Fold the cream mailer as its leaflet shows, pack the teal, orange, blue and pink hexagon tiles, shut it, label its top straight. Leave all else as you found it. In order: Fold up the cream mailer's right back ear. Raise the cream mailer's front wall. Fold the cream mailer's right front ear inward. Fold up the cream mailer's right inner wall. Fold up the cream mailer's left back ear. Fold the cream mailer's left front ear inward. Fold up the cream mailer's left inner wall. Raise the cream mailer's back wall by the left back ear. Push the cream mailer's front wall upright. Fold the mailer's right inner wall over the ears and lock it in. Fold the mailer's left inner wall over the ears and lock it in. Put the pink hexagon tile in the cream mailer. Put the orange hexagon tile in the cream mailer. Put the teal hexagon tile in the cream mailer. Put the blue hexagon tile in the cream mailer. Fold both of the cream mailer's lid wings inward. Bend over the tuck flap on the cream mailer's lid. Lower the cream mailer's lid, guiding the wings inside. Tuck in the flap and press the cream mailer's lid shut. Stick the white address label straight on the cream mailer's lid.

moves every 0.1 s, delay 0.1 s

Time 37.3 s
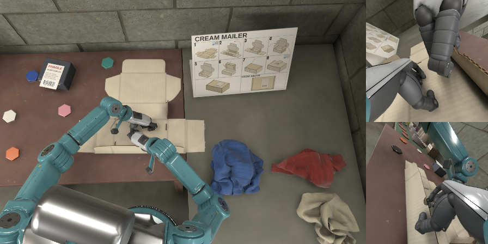C571 R451829344491599510419487557026t518519606i516575607m506543574e522805277 L452844360500597475401496485023t517480606i517428606m506457573e383784318

R499508513502483499500t497501500 L497510499499499501500
R500508512502485499500
R500507509501488500500
R500506506501492500500t496501499
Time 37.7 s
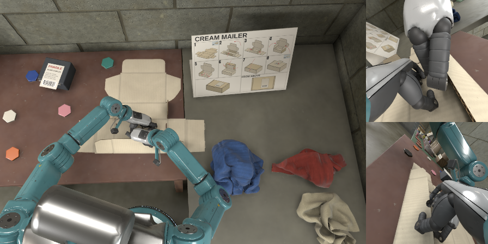C571 R451832348490599510408487538027t520519606i516576608m506543574e523801283 L452844360500597475401496485023t517480606i517428606m506457573e383784318

R500505504501495500500t494501500
R500503500
R500497490
R500493479t495503500i500496499m500500499
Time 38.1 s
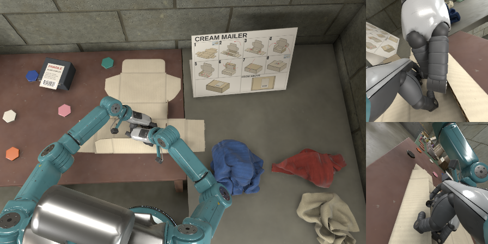C571 R451832348490599511407487535027t520518606i516577608m506543574e523801283 L452844360500597475401496485023t517480606i517428606m506457573e383784318

R500494472t497505500i501494499m500500497
R500496470t499505499i501494498
R500498470i501496499m500500497
R499497472t499500500i500499500m500500497
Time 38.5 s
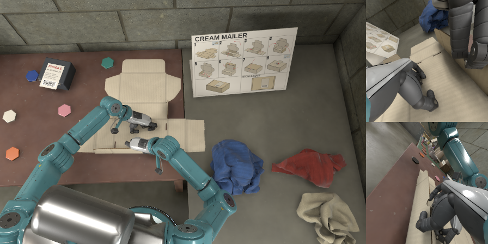C571 R450828334490599511407487534019t517523605i517571606m506544571e528803276 L452844360500597475401496485023t517480606i517428606m506457573e383784318

R500488477t499498501i499502501m500500497
R503481482499500499500t500502500i500498500m500500497
R522488483497498497500t501509498i501492498
R541498482496496494500t501515495i502486495
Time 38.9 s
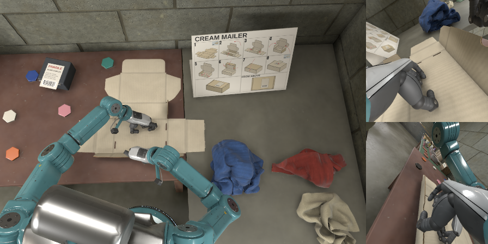C571 R454823325492599510406489533015t517526605i517568606m507544567e533801272 L452844360500597475401496485023t517480606i517428606m506457573e383784318

R552505483496496493500t501501501i500499502m500500507
R553508486496496493500t500498502i499502503e536479478
R552514491495496492500t500494503i499502503
R550520496495496492500t500503499i501493498m499500500
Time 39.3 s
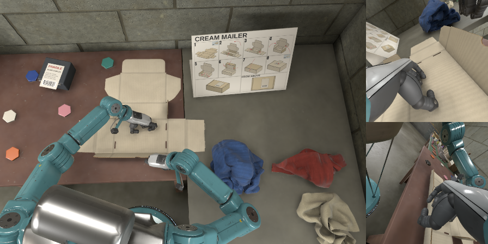C571 R474825318501600505404499528010t517529606i518565607m507543573e545795265 L452844360500597475401496485023t517480606i517428606m506457573e383784318

R550523500496496492500t500500501i500500501m500500501
R549524502496496493500i500502501m500500501
R546528504496496493500t500499501
R539530506496496493500
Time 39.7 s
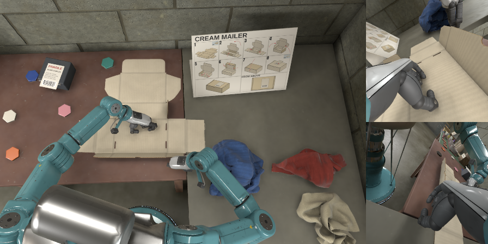C571 R498836318512599498403513521010t517529607i518564608m506543574e556785259 L452844360500597475401496485023t517480606i517428606m506457573e383784318

R523520505497497495500
R508507503
R501501501 L497510499
hold
